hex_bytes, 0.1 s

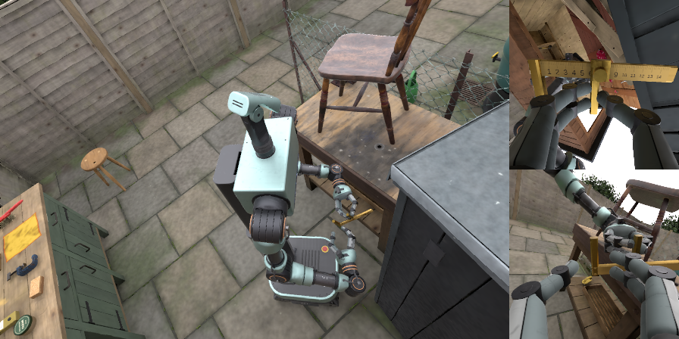R 40 1247 535, -8 0 100, 89 -45 7, 39, tips 0 -29 145, 12 28 146, -12 28 146. L 99 1213 601, 11 5 -99, 89 -45 8, 5, tips 0 11 144, 12 -10 146, -12 -10 146. Camera 1334, -22 77 60, 96 28 0

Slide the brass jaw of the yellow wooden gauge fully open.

8027FE808800800800B268008287FC8007DC7FD8007DC7FD800800800800800800FFF800800800800800800800800800
